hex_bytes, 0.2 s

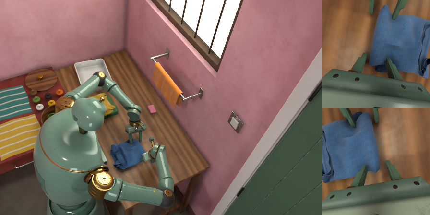R 102 1654 953, -28 91 31, 87 10 49, 54. L 33 1652 1066, 10 91 -40, -88 -11 -47, 54. Base. Camera 1672, 9 77 63, 99 -12 0

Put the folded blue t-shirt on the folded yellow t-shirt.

8037FB8017F57FF7FF8257FD7FD7FC805809805831800800800
